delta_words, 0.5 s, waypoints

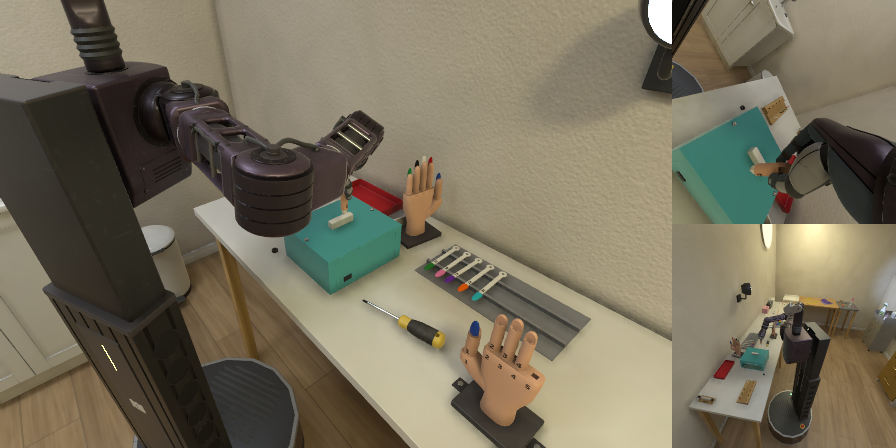R -3 406 724, 24 94 25, -72 0 70, 6, tips 12 24 104, 13 48 105, 5 37 55, -8 35 48, -18 35 44. Base. Camera 644, -2 56 83, 100 4 0

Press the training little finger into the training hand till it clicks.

R right 103 up 38 near 135 cw 35 close 6t501508498i501493498m500500500r500500500l500500500
